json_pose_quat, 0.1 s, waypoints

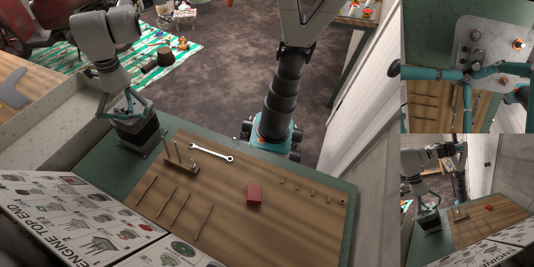R 535 -466 150, 0 0 -100, -87 49 0, 17, tips 0 -15 167, 13 7 167, -13 8 167. Base. Camera 905 -74 662, -57 -25 -78, -32 94 -7
{"arm": {"position": [0.535, -0.466, 0.150], "rotation": [0.001, -0.504, 0.864, 0.000], "gripper": 0.017, "thumb": [0.000, -0.015, 0.167], "index": [0.013, 0.007, 0.167], "middle": [-0.013, 0.008, 0.167]}, "base": [0.000, 0.000, 0.000]}

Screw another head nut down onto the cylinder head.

{"arm": {"rotation": [0.001, -0.510, 0.860, 0.000], "middle": [-0.012, 0.007, 0.167]}}
